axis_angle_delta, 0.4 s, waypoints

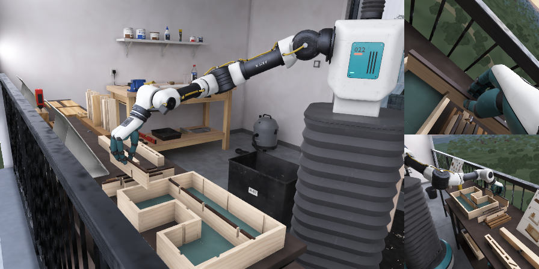R 414 -660 160, 1 0 -100, 94 -35 1, 3, tips 15 38 125, 21 56 126, 4 56 125, -12 54 122, -27 51 109. Base. Camera 1127 -64 509, -87 -40 -28, -43 90 3

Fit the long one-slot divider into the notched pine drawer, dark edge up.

position: 0.6 5.1 0.1; rotation: 0.00 -0.02 1.00 28.7; gripper: 0.0; thumb: -0.1 1.6 -0.5; index: -0.1 -1.1 -0.4; middle: 0.0 -0.3 -0.2; ring: 0.0 -0.2 -0.1; little: 0.0 0.0 0.1
base: 0.0 0.0 0.0
